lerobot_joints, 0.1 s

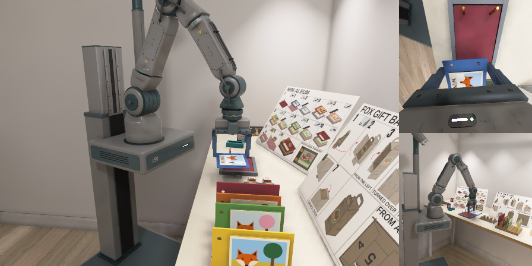R joints 0 20 1 128 -1 32 63, 444 8 74, 0 0 -100, 87 49 0, 99. Torso joints 479. Base. Camera 791 -773 370, -50 83 -26, 86 52 0
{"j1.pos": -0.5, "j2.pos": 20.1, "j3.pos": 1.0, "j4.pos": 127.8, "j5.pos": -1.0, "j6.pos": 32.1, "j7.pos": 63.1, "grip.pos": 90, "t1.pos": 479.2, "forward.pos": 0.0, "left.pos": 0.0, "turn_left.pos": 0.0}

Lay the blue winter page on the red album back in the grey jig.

{"j1.pos": -5.5, "j2.pos": 20.0, "j3.pos": 2.5, "j4.pos": 126.7, "j5.pos": -1.0, "j6.pos": 33.8, "j7.pos": 72.5, "grip.pos": 82, "t1.pos": 478.7, "forward.pos": 0.0, "left.pos": 0.0, "turn_left.pos": 0.0}
